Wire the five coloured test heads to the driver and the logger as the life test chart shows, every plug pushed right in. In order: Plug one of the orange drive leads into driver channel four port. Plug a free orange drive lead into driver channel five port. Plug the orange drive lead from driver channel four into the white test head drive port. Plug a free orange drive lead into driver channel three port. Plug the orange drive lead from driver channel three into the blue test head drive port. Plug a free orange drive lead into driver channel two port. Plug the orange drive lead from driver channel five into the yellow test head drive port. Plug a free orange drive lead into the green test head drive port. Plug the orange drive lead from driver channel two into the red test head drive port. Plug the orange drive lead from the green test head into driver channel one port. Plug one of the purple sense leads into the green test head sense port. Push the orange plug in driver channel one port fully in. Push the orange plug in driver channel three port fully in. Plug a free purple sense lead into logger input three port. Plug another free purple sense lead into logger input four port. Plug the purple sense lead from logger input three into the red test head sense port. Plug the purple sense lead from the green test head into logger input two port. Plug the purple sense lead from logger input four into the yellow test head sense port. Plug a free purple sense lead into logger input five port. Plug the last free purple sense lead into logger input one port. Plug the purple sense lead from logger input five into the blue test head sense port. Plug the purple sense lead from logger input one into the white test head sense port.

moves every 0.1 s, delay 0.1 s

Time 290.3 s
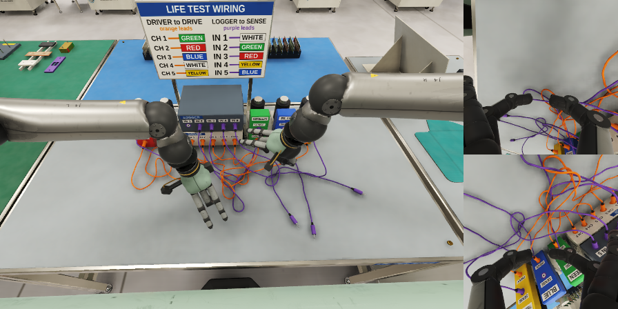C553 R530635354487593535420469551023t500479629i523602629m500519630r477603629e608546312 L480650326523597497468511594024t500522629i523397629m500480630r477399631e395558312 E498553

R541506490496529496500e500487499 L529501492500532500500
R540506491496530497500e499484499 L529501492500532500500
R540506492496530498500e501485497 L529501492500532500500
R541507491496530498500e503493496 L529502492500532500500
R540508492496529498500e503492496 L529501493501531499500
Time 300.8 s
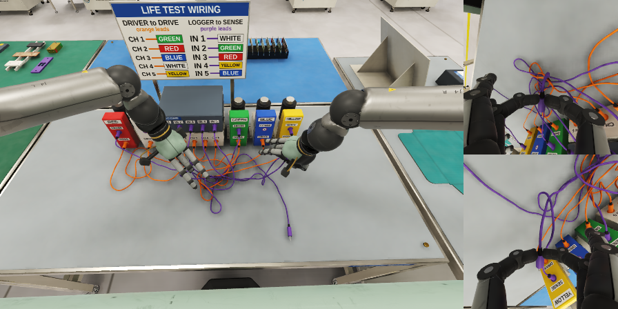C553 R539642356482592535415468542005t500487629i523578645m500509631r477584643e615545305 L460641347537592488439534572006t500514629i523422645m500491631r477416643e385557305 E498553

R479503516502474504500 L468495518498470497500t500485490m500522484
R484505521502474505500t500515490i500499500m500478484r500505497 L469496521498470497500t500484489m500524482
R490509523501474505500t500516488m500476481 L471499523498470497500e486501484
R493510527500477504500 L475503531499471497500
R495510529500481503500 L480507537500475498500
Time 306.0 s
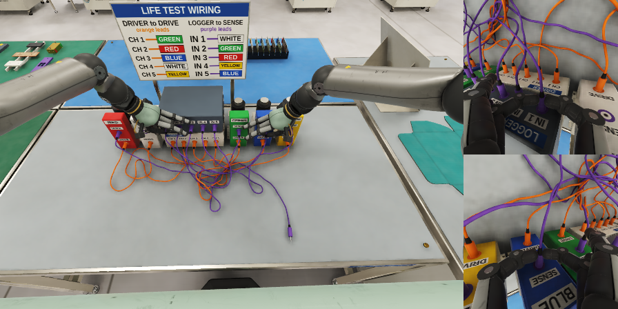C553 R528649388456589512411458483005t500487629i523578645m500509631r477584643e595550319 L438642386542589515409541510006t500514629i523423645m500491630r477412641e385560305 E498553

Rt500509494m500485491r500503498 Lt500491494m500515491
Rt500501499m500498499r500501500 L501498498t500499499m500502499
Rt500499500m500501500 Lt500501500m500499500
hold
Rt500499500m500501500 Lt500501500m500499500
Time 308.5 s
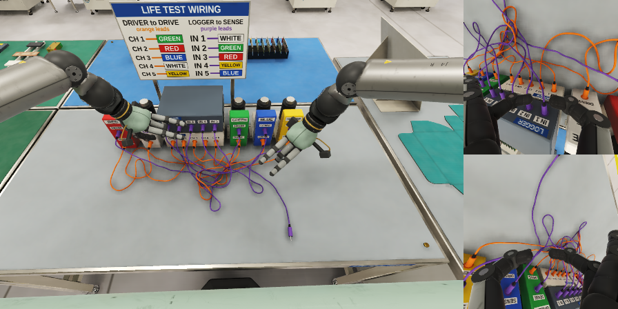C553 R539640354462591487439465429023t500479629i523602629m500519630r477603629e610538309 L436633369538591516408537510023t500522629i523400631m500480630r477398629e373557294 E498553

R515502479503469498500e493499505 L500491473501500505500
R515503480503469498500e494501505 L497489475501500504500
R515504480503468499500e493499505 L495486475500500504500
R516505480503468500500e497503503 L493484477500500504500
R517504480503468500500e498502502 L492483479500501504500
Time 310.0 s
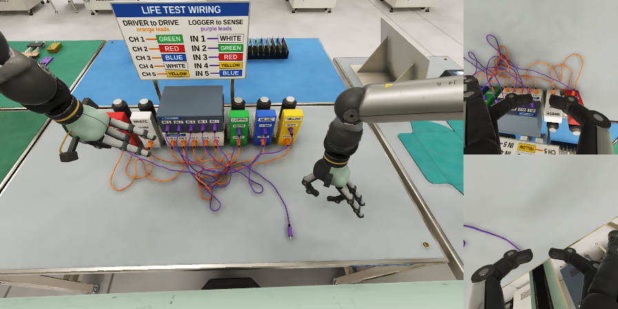C553 R567649323505597474589484457023t500479629i523602629m500519630r477603629e613538307 L420607340514597519401512511023t500522629i523400631m500480630r477397629e360537273 E498553

R517509482501469503500 L489492490e497494490
R518511481500470503500e513509489 L491498492500500501500e497497492
R518514480500475503500e517517486 L494503494e499497495
R519518481500483502500e515519486 L497505496
R515518485500491501500e512516489 L500504498
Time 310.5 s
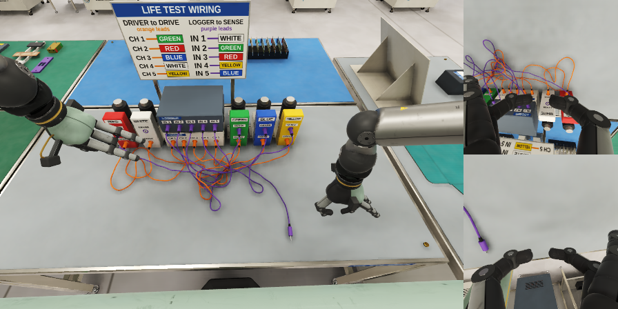C553 R578656314513597480599489509023t500479629i523602629m500519630r477603629e620542301 L415606336512597519401510511023t500522629i523400631m500480630r477397629e359534267 E498553

R508514491e506515494 L500504498
R503509497e501510499
Re501504500 L499501499
hold
hold
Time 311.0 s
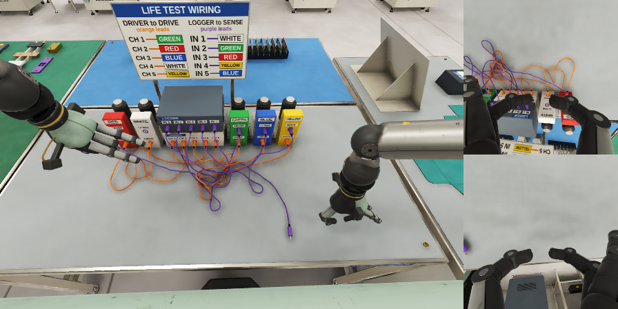C553 R581662311513597481599489514023t500479629i523602629m500519630r477603629e623548297 L415608335512597519401510511023t500522629i523400631m500480630r477397629e358535267 E498553

R500500499
B500503500
B500514500
B501529500
B501543500
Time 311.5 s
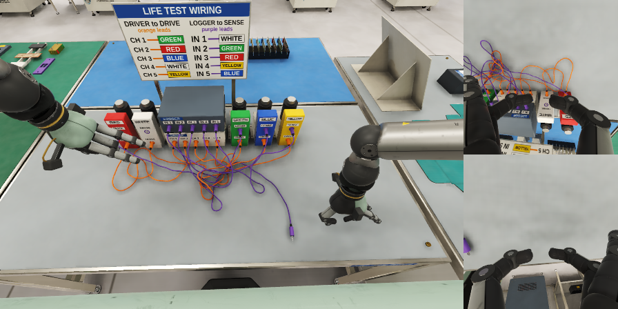C553 R580663311512597480599490513023t500479629i523602629m500519630r477603629e622549297 L414607335512597519401510511023t500522629i523400631m500480630r477397629e357535267 E498553

B501552500
B501553500
B501550500
B501540499
B501526499
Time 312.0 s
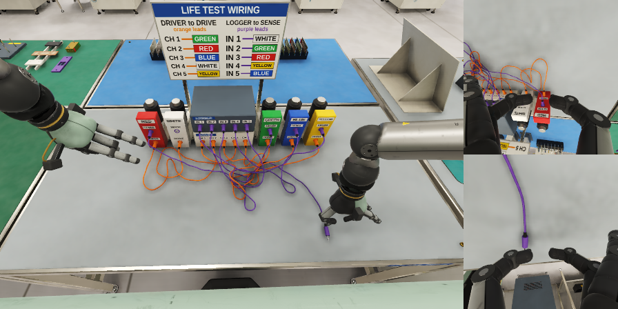C553 R582661311514597481598489513023t500479629i523602629m500519630r477603629e628549298 L415608335513597519401511511023t500522629i523400631m500480630r477397629e362535267 E498553

B501510500
hold
hold
hold
hold
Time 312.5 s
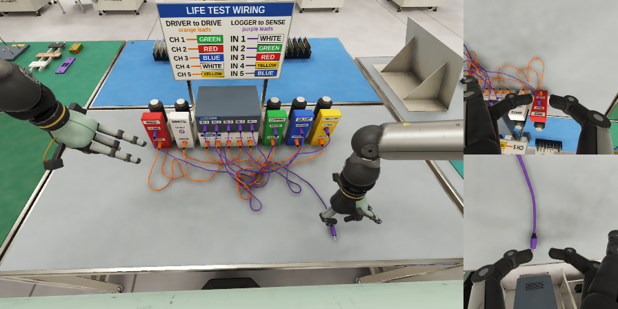C553 R581662311513597480599490513023t500479629i523602629m500519630r477603629e622549297 L415607335512597519401510511023t500522629i523400631m500480630r477397629e357535267 E498553

hold
hold
hold
hold
R499505497
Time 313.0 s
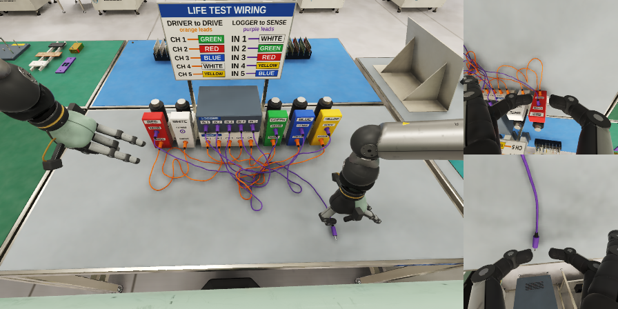C553 R581662311513597481599489513023t500479629i523602629m500519630r477603629e623549298 L415608335512597519401510511023t500522629i523400631m500480630r477397629e358535267 E498553

R497510495
R497515496e498513503 Le501499502
R498518497e499518501
R499518497
R500514498
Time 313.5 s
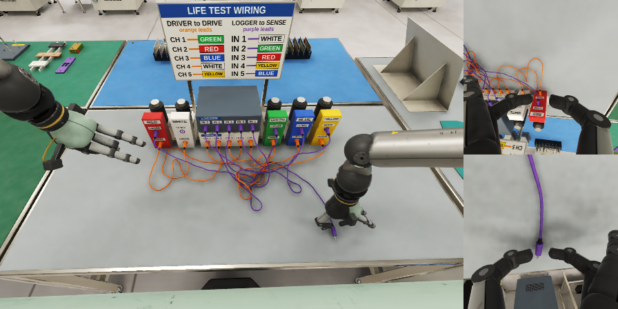C553 R580670309513597480599489513023t500479629i523602629m500519630r477603629e622554299 L415608335512597519401510511023t500522629i523400631m500480630r477397629e358535267 E498553

R500510499501500501500
R500508499e501508498
Re501507498
hold
R501501499t500499501
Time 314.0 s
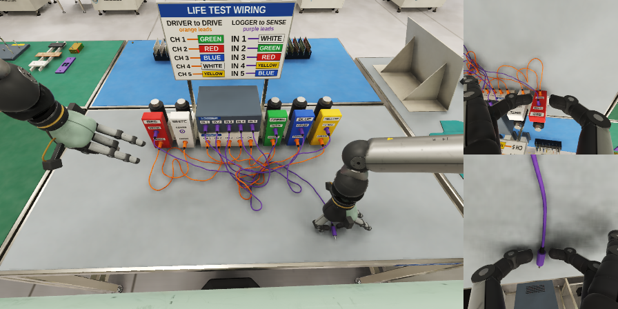C553 R579674309512597481599490513022t500480628i523602629m500519630r477603629e622558299 L415608335512597519401510511023t500522629i523400631m500480630r477397629e358535267 E498553

Rt500501501m500498500
Rt500504501m500495500
hold
Rm500495500
Rt500503501m500495500
Rm500495500
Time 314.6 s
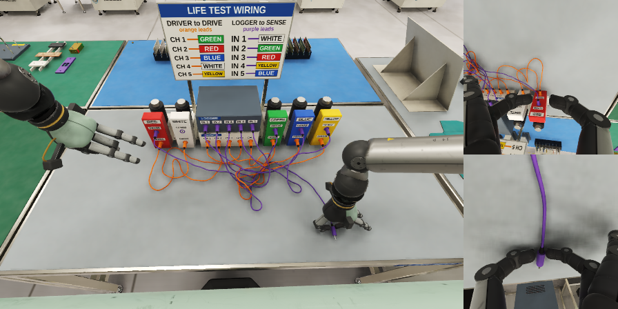C553 R579674309512597481599490513013t500483628i523602629m500514630r477603629e623558298 L415608335512597519401510511023t500522629i523400631m500480630r477397629e358535267 E498553

Rt500503501m500495500
Rt500498501m500499500
Rt500501499i500499501m500496497r500498502
Rt500504497i500496504m500491494r500496504
R500500499t500506497i500494505m500489493r500494505
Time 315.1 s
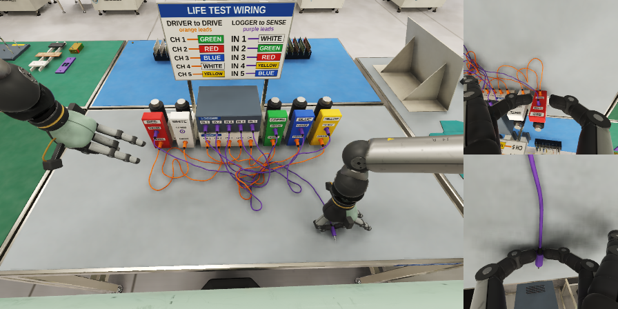C553 R579674309512597481599490513009t500485628i523602630m500511630r477602629e622558298 L415608335512597519401510511023t500522629i523400631m500480630r477397629e358535267 E498553

R500496499i500494505r500494505
R500492499t500507497i500494505m500490495r500494505
R500487499t500505498i500493505m500493497r500494505
R500485499t500503499m500496499r500493505
R501483499i500494504r500493504
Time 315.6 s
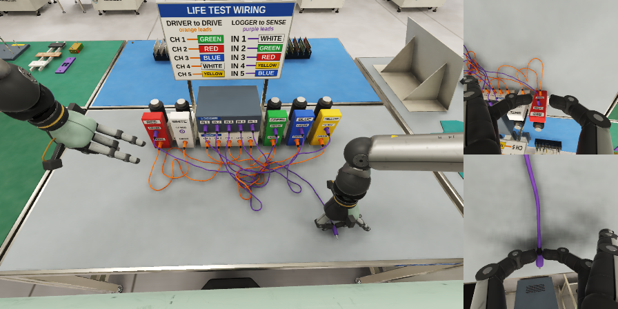C553 R579670309512597481599490513007t500485628i523593637m500510630r477594637e623557298 L415608335512597519401510511023t500522629i523400631m500480630r477397629e358535267 E498553

R500482500i500494504r500496502
R500485499i500494503r500495503
R500490499i500496502r500494503
R501494499
Ri500496502r500496502
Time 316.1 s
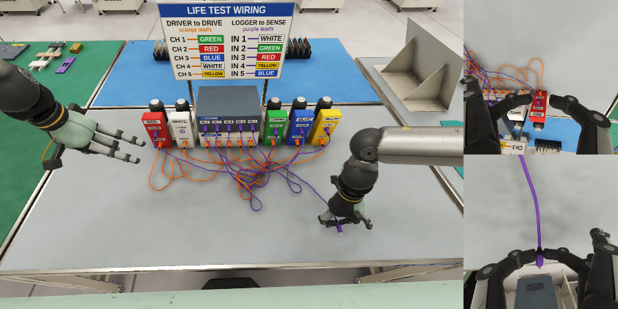C553 R579663309512597481599490513007t500485628i523584642m500510630r477584642e625553295 L415608335512597519401510511023t500522629i523400631m500480630r477397629e358535267 E498553

Rr500497501
hold
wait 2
R499500499
R498500500
hold
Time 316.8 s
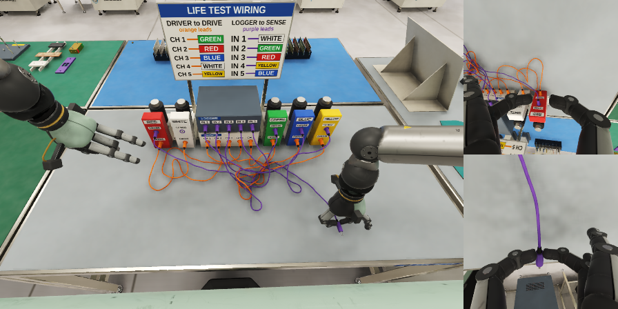C553 R579663309512597481599490513007t500485628i523581644m500510630r477580644e625553295 L415608335512597519401510511023t500522629i523400631m500480630r477397629e358535267 E498553

hold
hold
R500495493t500505497i500501500m500492496r500501500
R499490485t500507496i500499500m500489494
R495482477r500499501
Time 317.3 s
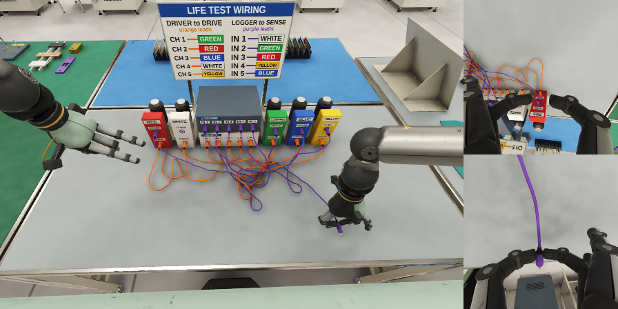C553 R579661308512597481599490513007t500485628i523581644m500510630r477581643e625553295 L415608335512597519401510511023t500522629i523400631m500480630r477397629e358535267 E498553

R489476471t500508496m500488494r500498501
R474472474t500509495i500498501m500487493r500497501e492487511 Le501499502
R459471481t500511494m500485491e474478532
R449475493t500512493m500483489e457475546
R443480504t500513492m500480487e446473549
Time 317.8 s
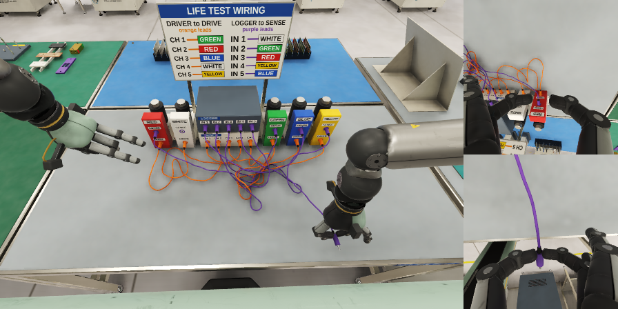C553 R565648296512598482599490513006t500486628i523578645m500509630r477578645e622547299 L415608336512597519401510511023t500522629i523400631m500480630r477397629e358535267 E498553

R443487513499501500500t500515490m500478484e443479543
R445490518499503500500t500516489m500476482e444487535
R449493520500511499500e453496526
R453495520500520498500
R459497518500526498500t500514490i500499500m500478484r500499501
